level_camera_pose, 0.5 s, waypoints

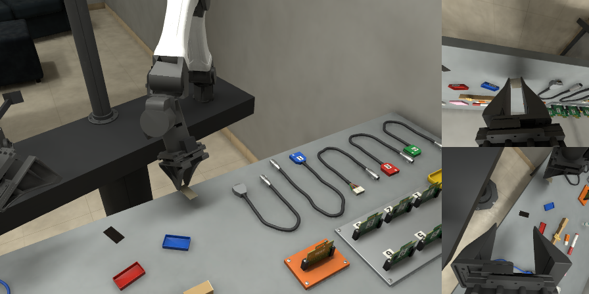R -336 457 500, 45 86 22, 81 -30 -49, 75. L -93 576 600, 28 88 -38, 72 7 69, 22. Camera 620, 0 61 79, 100 0 0
R416614375545586522581470451075 L477644400528588462572507569022

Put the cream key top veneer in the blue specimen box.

L470640377525594476532515594021
